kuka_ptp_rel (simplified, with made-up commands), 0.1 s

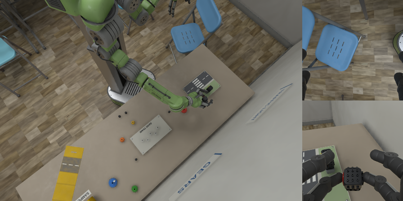R joints 13 -17 61 40 79 -64 24, 638 -140 170, 68 58 -44, 68 -73 8, 50, tips 18 -33 146, 18 33 146, -18 21 145, -18 -22 145. L joints 65 -42 54 110 71 -140 53, 262 426 213, 33 6 -94, -51 -83 -23, 126, tips 18 74 147, 18 -74 147, -18 -74 147, -18 74 147. Torso joints 777. Base. Camera 412 -575 1163, -9 28 -96, 93 36 2

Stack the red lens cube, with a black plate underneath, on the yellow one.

R: PTP_REL {A1 -1.00, A2 5.41, A3 -1.82, A4 -3.83, A5 0.45, A6 -4.83, A7 1.31}
R: GRIP(50.1)
